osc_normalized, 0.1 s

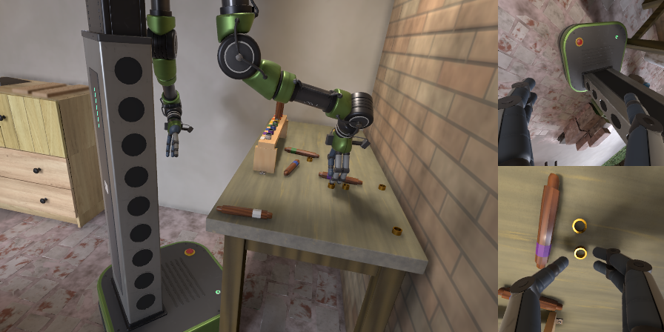R 425 -348 803, 0 0 -100, -52 -85 0, 36, tips 0 -27 146, 12 25 146, -12 26 147. L 139 286 689, -20 -33 -92, -16 -92 36, 126, tips 0 75 145, 12 -74 147, -12 -74 147. Base. Camera -302 -886 1181, 54 74 -39, 82 -56 8

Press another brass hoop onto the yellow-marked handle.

[0.006, 0.002, -0.051, 0.000, 0.000, 0.000, 0.43, 0.000, 0.000, 0.000, 0.000, 0.000, 0.000, 0.000, 0.000, 0.000, 0.000, 0.000, 0.000, 0.000, 0.000, 0.000, -1.00, 0.000, 0.000, 0.000, 0.000, 0.000, 0.000, 0.000, 0.000, 0.000, 0.000, 0.000, 0.000]
